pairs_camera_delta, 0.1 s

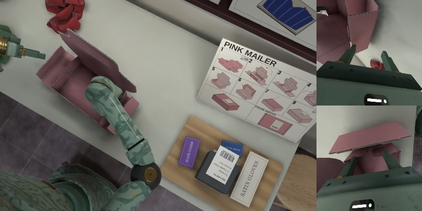R -172 2 1087, 3 22 98, -59 79 -16, 76. L -469 -200 1139, 77 11 63, -59 -27 76, 75. Base. Camera 1135, -1 -24 -97

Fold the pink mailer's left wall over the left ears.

R: position x=+3 y=+2 z=+14 rotation rx=-1.3 ry=-0.8 rz=+0.2 grip=+2 | L: position x=+2 y=-1 z=+2 rotation rx=+0.0 ry=-0.2 rz=+0.1
